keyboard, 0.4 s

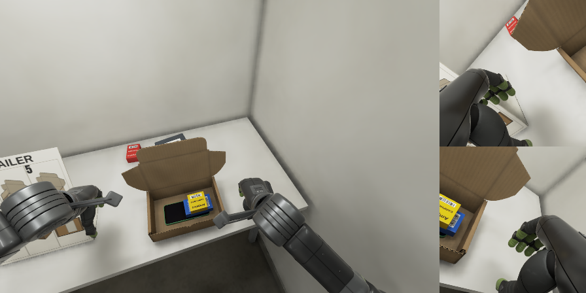R 72 541 294, -2 99 13, -12 -13 98, 49, tips 15 15 124, 21 79 125, 4 79 125, -12 79 121, -28 82 109. L -321 510 239, -9 99 -11, 28 -8 -96, 70, tips 15 -5 124, 21 -89 125, 4 -90 125, -12 -90 121, -28 -92 108. Base. Head -7 46. Camera 660, 0 72 69, 100 1 0

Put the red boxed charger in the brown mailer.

R> a6 r2 s5 L> a6 s5 x1 B 2 -8 -0.9
